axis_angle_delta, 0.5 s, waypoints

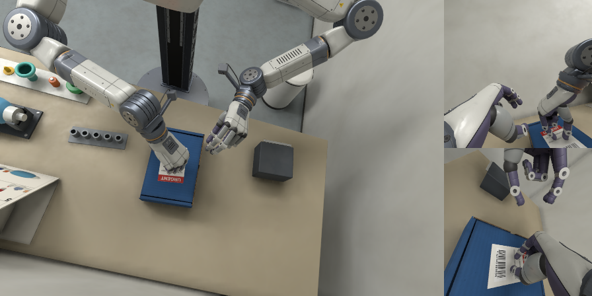R 563 166 886, 16 -6 -98, 36 93 0, 5, tips 14 32 125, 16 61 125, 6 44 74, -10 40 66, -21 39 59. L 511 257 987, 69 -42 -59, -69 -16 -70, 40, tips 15 -19 124, 23 -74 126, 6 -74 125, -10 -41 66, -21 -39 59. Camera 745 223 1612, -34 10 -93, -20 96 18

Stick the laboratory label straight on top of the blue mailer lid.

right position: -2.2 -0.3 0.8; rotation: 0.15 0.97 -0.19 0.3; gripper: 0.6; thumb: 0.2 0.0 0.0; index: 0.0 0.0 0.0; middle: 0.0 0.0 0.0; ring: 0.0 0.0 0.0; little: 0.0 0.0 0.0
left position: 0.1 0.0 -0.1; rotation: 0.35 -0.44 0.83 0.1; gripper: 4.0; thumb: 0.0 0.0 0.0; index: 0.0 0.0 0.0; middle: 0.0 0.1 0.0; ring: 0.0 0.1 0.0; little: 0.0 0.0 0.0
